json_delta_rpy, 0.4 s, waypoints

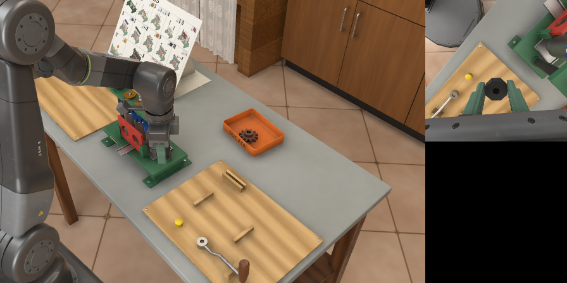R 467 18 178, 0 0 -100, 75 66 0, 35. Base. Camera -76 -620 994, 55 48 -68, 66 -75 1

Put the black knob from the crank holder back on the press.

{"arm": {"position": {"x": 60.5, "y": 57.8, "z": 51.7}, "rotation": {"roll": 0.0, "pitch": 0.0, "yaw": 45.2}, "grip": 0.23}, "base": {"forward": -0.1, "left": -0.1, "turn_left": 0.0}}
